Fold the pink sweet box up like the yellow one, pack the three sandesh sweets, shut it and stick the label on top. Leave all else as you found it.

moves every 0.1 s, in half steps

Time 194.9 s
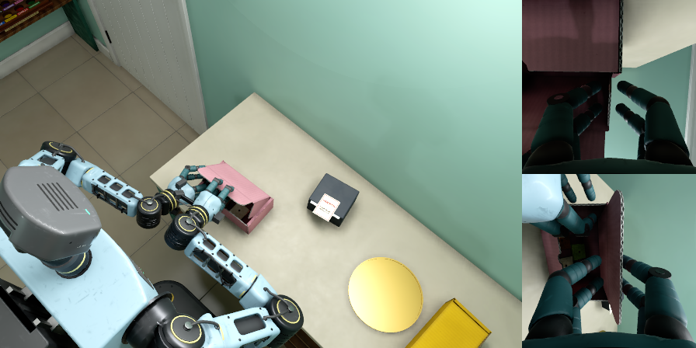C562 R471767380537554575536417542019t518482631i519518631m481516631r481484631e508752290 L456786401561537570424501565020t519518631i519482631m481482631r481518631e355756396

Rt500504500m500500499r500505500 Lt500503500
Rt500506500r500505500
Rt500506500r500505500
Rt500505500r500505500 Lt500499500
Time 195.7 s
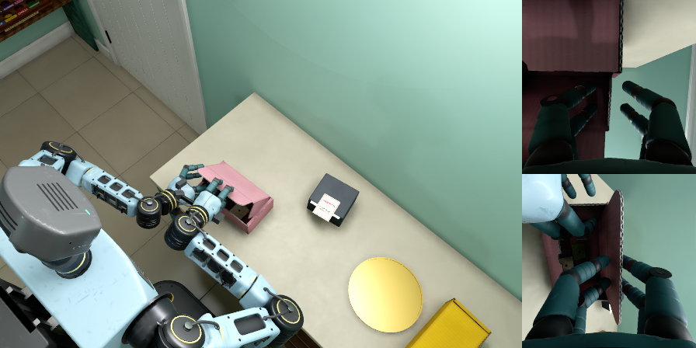C562 R471767380537554575536417542005t518495630i519516630m481515631r481496630e508752290 L456786401561537570424501565034t519525631i519475631m481475631r481525631e355756396

Rt500514493i500477490m500476489r500520488
Rt500510495r500520488
Rm500480490
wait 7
L494496495
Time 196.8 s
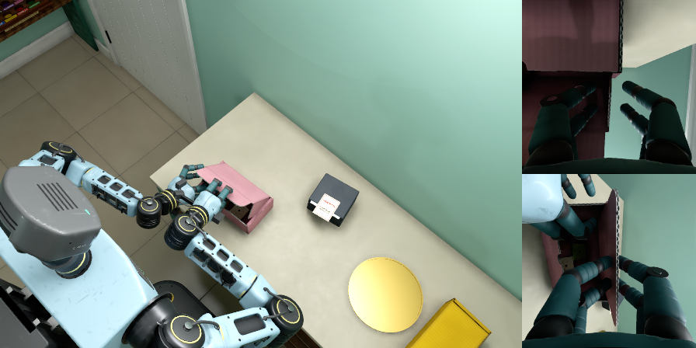C562 R471767380537554575536417542000t518499628i519512629m481511630r481498629e508752290 L456786401561537570424501565034t519525631i519475631m481475631r481525631e355756396

L471482478495498502500
L444470469487498507500
L436468494477500513500
L442476533470504518500
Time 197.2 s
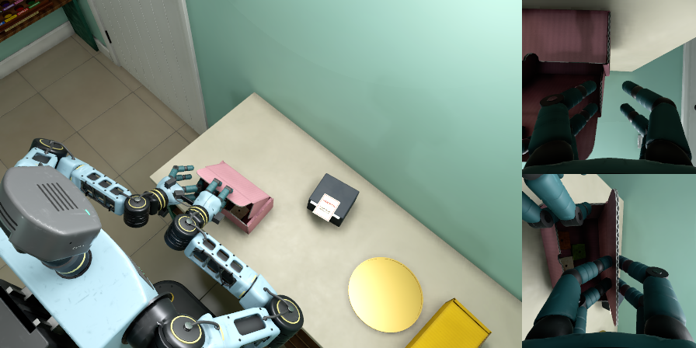C562 R471767380537554575536417542000t518499628i519512629m481511630r481498629e508752290 L449782398559544568424503565034t519525631i519475631m481475631r481525631e349753397

L455484565464506522500
L466488575459506524500
L480492569459506524500
L497498562459506524500
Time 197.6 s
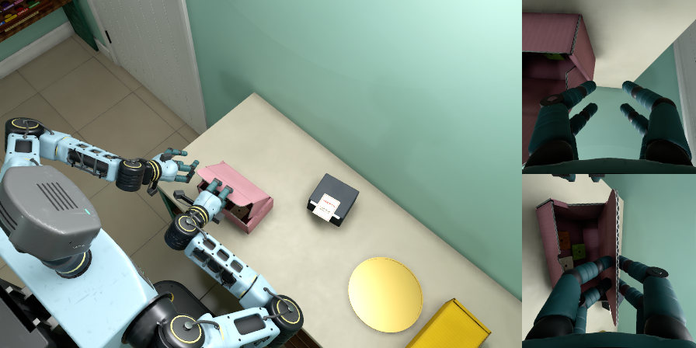C562 R471767380537554575536417542000t518499628i519512629m481511630r481498629e508752290 L442781411553568551426508566034t519525631i519475631m481475631r481525631e340738404

L513504554459506524500
L525506551459506524500
L532508548459506524500
L534508547459506524500
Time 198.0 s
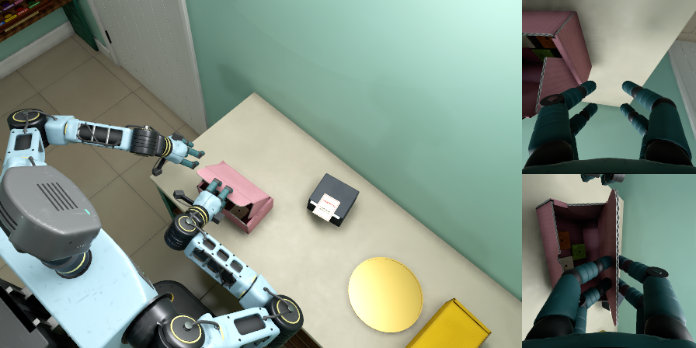C562 R471767380537554575536417542000t518499628i519512629m481511630r481498629e508752290 L446783420543585530426514566034t519525631i519475631m481475631r481525631e345734408

L537510546459506522500e570500525
L545512544459506522500
L562518541459506522500
L583522536459508524500
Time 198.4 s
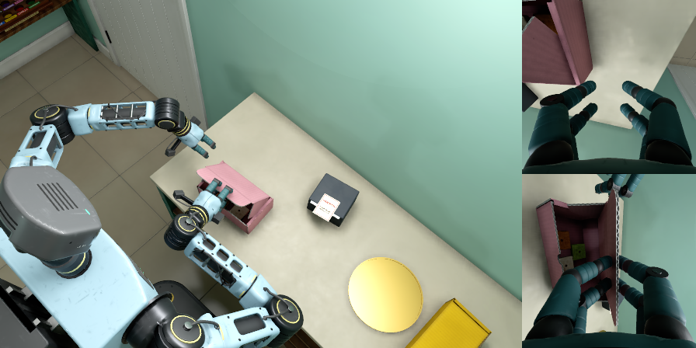C562 R471767380537554575536417542000t518499628i519512629m481511630r481498629e508752290 L455786428532595506427521565034t519525631i519475631m481475631r481525631e359735412

L600526529459508522500
L608530518462506521500
L608534484474504516500
L602538447486502511500
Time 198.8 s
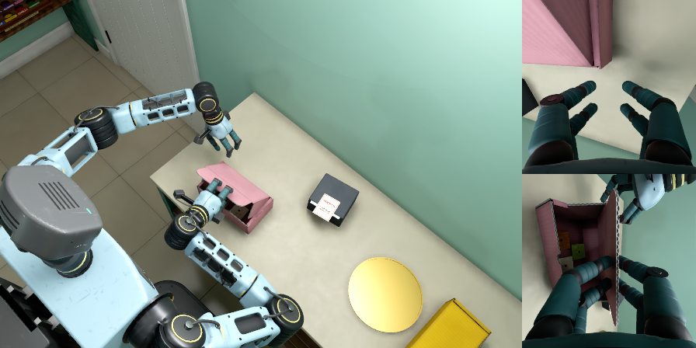C562 R471767380537554575536417542000t518499628i519512629m481511630r481498629e508752290 L473791429520597484427526563034t519525631i519475631m481475631r481525631e388736410

L595540421
L587540415
L565530426
L541518442
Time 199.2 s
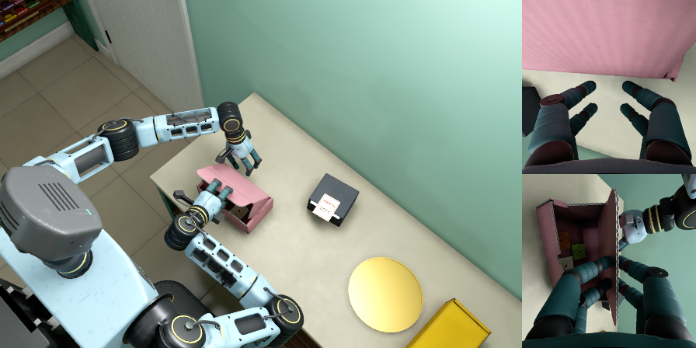C562 R471767380537554575536417542000t518498629i519512629m481511630r481498629e508752290 L486797417519597483426526563034t519525631i519475631m481475631r481525631e403737402

L524508454
R498500499501500498500 L516504461
R496502498512500490500 L509502473
R496506498521500482500
